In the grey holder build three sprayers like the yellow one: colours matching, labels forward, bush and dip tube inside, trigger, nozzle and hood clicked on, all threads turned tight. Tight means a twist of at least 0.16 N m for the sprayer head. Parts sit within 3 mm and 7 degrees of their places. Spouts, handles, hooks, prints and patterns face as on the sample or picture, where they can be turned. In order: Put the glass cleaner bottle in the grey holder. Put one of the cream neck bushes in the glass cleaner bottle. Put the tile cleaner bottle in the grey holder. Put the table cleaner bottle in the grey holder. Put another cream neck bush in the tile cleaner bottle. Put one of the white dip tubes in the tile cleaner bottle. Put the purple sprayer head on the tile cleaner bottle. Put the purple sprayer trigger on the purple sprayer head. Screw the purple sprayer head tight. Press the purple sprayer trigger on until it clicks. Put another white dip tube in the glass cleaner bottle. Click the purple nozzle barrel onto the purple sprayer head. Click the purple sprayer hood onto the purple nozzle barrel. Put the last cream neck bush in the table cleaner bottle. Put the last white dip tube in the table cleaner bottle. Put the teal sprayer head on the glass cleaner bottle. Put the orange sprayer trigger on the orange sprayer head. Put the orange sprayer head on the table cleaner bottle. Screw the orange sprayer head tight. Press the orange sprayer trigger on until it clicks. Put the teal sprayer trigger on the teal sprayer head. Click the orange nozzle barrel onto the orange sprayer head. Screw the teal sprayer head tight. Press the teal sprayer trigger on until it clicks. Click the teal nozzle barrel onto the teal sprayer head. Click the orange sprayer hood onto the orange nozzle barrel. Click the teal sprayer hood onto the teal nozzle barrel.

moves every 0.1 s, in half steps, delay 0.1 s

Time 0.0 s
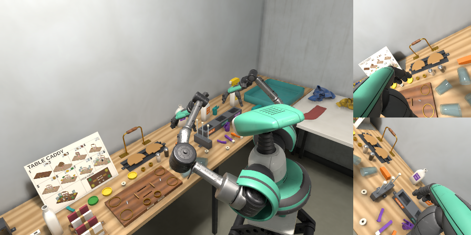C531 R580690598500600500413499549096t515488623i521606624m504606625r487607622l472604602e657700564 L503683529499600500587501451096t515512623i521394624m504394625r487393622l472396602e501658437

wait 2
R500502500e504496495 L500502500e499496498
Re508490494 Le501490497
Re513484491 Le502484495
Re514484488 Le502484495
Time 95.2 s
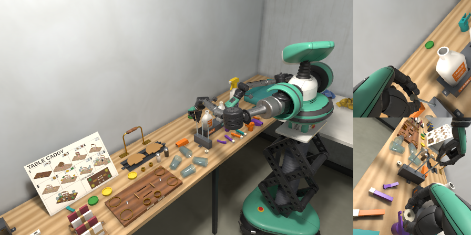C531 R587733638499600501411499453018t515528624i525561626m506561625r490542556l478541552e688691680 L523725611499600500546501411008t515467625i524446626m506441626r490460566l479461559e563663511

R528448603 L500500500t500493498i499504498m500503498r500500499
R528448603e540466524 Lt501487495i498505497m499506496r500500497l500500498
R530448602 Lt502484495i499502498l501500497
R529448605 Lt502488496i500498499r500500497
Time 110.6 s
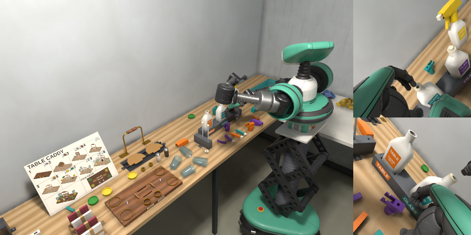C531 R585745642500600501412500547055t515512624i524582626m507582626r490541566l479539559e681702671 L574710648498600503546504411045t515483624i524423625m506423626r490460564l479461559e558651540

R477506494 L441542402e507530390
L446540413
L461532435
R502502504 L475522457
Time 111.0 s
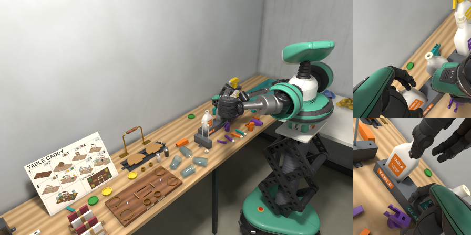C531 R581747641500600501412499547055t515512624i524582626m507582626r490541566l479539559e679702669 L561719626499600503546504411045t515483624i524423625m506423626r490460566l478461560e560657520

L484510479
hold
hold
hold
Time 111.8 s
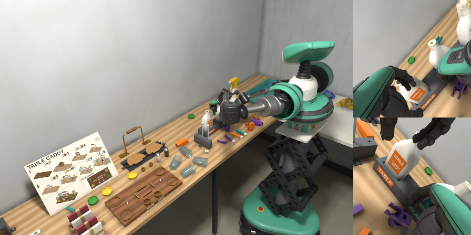C531 R581751642499600500413499549047t515516624i524577626m507577626r490541566l479539559e680704669 L559721624499600503546503411045t515483624i524423625m506423626r490460566l478461560e561658517

R502536499t500504500i500494500m500494500
R500526500t500504500i500494500m500494500
R500514500t500504500i500494500m500494500
Rt500504500i500494500m500494500
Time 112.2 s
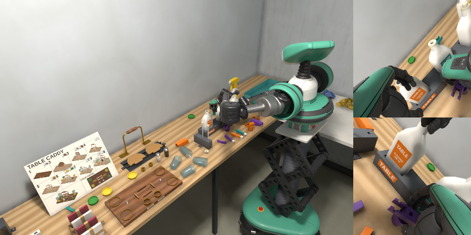C531 R581758642500600500413500550035t515520624i524571626m507570626r490541566l479539559e680706667 L559721624499600503546503411045t515483624i524423625m506423626r490460566l478461560e561658517

Rt500505500i500494500m500494500
Rt500505500i500494500m500494500
Rt500505500i500494500m500494500
Rt500505500i500493500m500494500
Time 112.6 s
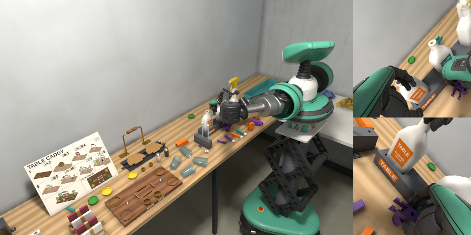C531 R581758642500600500413500550023t515525625i524563626m507563626r490541566l479539559e680706667 L559721624498600503546503411045t515483624i524423625m506423626r490460566l478461560e561658517

Rt500502499i500498499m500499499
Rt501509498i499496498m499497498r500500499l500501499
Rt501516496i499494498m499494497r500500497l500500498
Rt502519494i498492497m499492496l501500497
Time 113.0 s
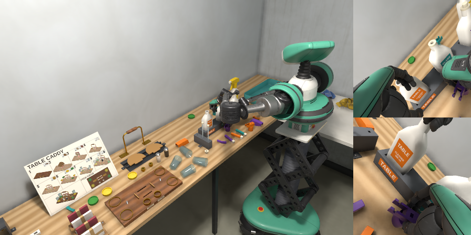C531 R581758642499600500413499550020t515526624i524561625m506561625r490541566l479539559e680706667 L559721624499600503546503411045t515483624i524423625m506423626r490460566l478461560e561658517

R500500500t502518495i498491497r500500497l501500497 L502502499498502501500
Rt502518495i498490497m500491496r500500497 L504516491498510505500
Rr500500497l500500498 L507534480494518510500
Rr500500497l500500498 L513558466493530517500
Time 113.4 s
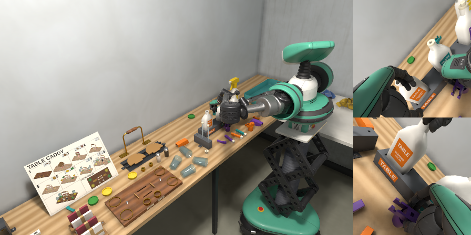C531 R581758642499600500413499550019t515527624i523561626m506561625r490540562l479539556e680706667 L560723623496600502541503409045t515483624i524423625m506423626r490460566l478461560e562659516

R500496500 L517578455493542524500
R503478501m499491497r500500497l500501498 L519592447493548529500
R506454503 L522594443494550531500
R522428511500504500500e511474528 L521590446497548529500
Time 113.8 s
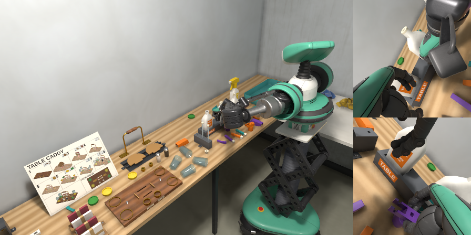C531 R582753642499600500413499550019t515527624i523561626m507561625r491540559l479540553e681705668 L563742611475597500507502400045t515483624i524423625m506423626r490460566l478461560e564665509

R538410520500506500500t501518495r499501498l500501498e520468537 L519580451499542528500
R551398527500508500500e530466539 L514562463500532521500
R557394531499508498500e533464537 L509540475500522513500
R557394531499510498500r500501499l500501499e531462533 L504520486501512506500
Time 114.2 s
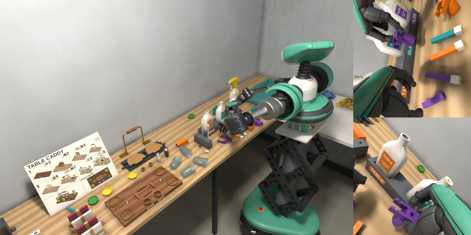C531 R591733647499600500416499554019t515527624i523561626m506561626r490541557l478541551e686698676 L565756604461592507482500402045t515483624i524423625m506423626r490460566l478461560e567668505

R557394531501510497500e529462530 Le503508494
R556392533501510497500e527460529
R556396540499510498500e529458528 L500500500
R547406559499512498500
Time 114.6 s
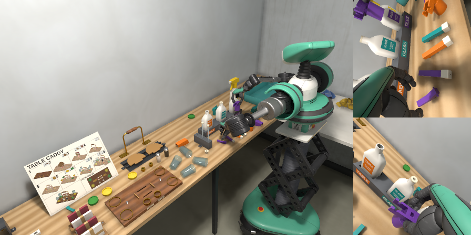C531 R602714653499600500420499560019t515527624i523561626m506561626r490542556l478542551e693690682 L566757603460591508480500402045t515483624i524423625m506423626r490460566l478461560e568669504

R534418580500514500500
R514444599502514499500
R496474611501514497500
R481498612499514498500
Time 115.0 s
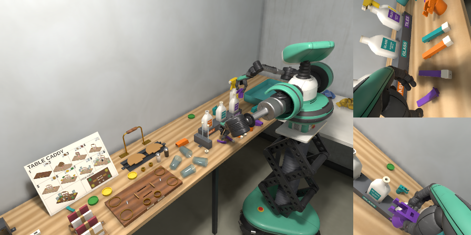C531 R607700670499600501426499567019t515527624i523561626m506561626r490542556l478542551e699684686 L566757603460591508481501402045t515483624i524423625m506423626r490460566l478461560e568669504

R475512602500514500500
R478514578501510502500
R484510551501506502500
R491506525
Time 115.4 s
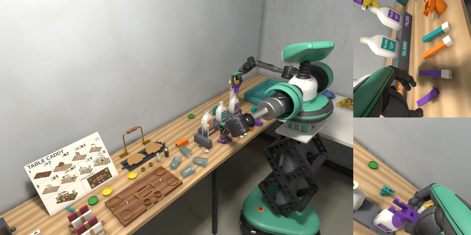C531 R603701690500600500432500573019t515527624i523561626m506561626r490542556l478542551e699684686 L565757603460591508481500402045t515483624i524423625m506423626r490460566l478461560e568669504

hold
hold
hold
L500500500
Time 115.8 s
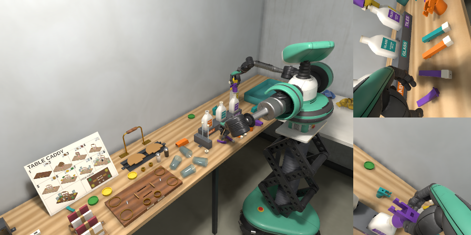C531 R602702692499600500432500573019t515527624i523561626m506561626r490542556l478542551e699684686 L565757603460591508481501402045t515483624i524423625m506423626r490460566l478461560e568669504

hold
L498508501t500495500i500505500m500505500
L492520502501502502500
L488532502i500505500m500506500
L486538503501504502500t500496500i500505500m500506500
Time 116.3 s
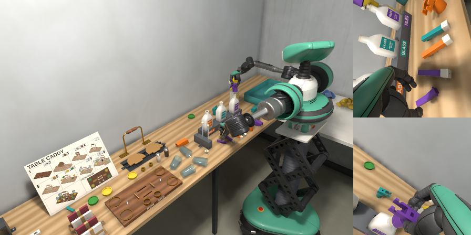C531 R602702691499600500432500573019t515527624i523561626m506561626r490542556l478542551e699684686 L564760603460591509480501402037t515480624i524427625m506427626r490460566l478461560e567671506

L486536503i500505500m500506500
L488528504t500497500i500505500m500506500
L492518502t500496500i500505500m500506500
L498508501t500496500i500505500m500506500
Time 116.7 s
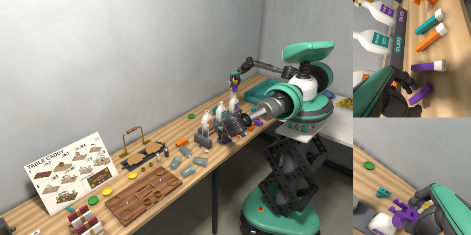C531 R602702692499600500432500573019t515527624i523561626m506561626r490542556l478542551e699684686 L561767604459591510478501402026t515476624i524434625m506435626r490460566l478461560e565673509

Lt500496500i500505500m500506500
Lt500496500i500505500m500506500
Lt500496500i500505500m500506500
Lt500495500i500506500m500506500
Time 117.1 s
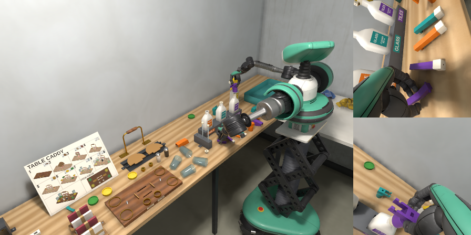C531 R602702692499600500432500573019t515527624i523561626m506561626r490542556l478542551e699684686 L561767604459591510478501402016t515472624i524438626m506442626r490460566l478461560e565673509

Lt500495500i500506500m500506500
Lt500501500i500506500m500501499
Lt500498500i500504500m500503499
Lt501491497i499504498m500505497r500500499l500500499
